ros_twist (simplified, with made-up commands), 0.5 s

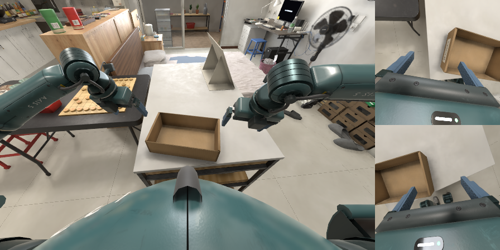R 392 -184 192, 34 0 -94, -15 -99 -6, 110. L 460 217 189, 32 -11 -94, -15 -99 6, 110. Base. Head 0 48. Camera 108 0 506, 67 0 -74, 0 -100 0

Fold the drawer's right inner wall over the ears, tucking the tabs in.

right_twist: {linear: {x: -0.009, y: -0.020, z: 0.021}, angular: {x: 0.01, y: 0.00, z: 0.00}}
right_gripper: {position: 0.110}
left_twist: {linear: {x: -0.002, y: 0.023, z: 0.020}, angular: {x: -0.02, y: 0.00, z: 0.00}}
left_gripper: {position: 0.110}
cmd_vel: {linear: {x: 0.000, y: 0.000}, angular: {z: 0.000}}
head: {pan: 0.00, tilt: 0.00}
